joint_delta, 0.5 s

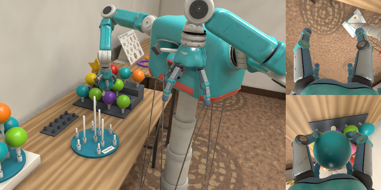R joints 31 94 -75 132 -119 77 -13, 184 -485 980, -24 -32 -92, -31 -87 38, 81, tips 0 -50 123, 47 0 123, 0 45 123, -47 0 123. L joints 78 69 -43 98 -79 116 -41, 439 331 1324, 0 0 -100, 0 -100 0, 126, tips 0 73 123, 73 0 123, 0 -73 123, -73 0 123. Torso joints 628. Base. Camera 934 735 1602, -59 -68 -43, -78 62 7

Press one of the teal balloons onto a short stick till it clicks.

R622323518304668560411485t500514499i478500496m500479496r522500496 L499500500500500500500500 B500500500
